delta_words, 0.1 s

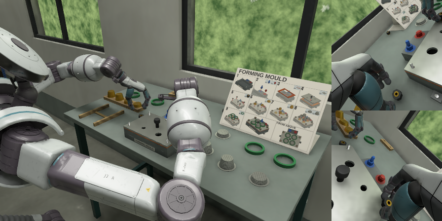R 76 564 1003, 4 100 1, 19 -2 98, 18, tips 21 38 153, 33 75 154, 8 78 154. L -163 574 1238, 0 100 -1, -94 0 -34, 42, tips 22 -27 153, 34 -89 154, 9 -89 154. Base. Camera 1511, -1 44 90, 100 3 0

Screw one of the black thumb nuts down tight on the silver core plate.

R right 0 cw 4 close 15t500524492i499491497m500485493 L right 0 open 1t500500500i500500500m500500500 B500500500
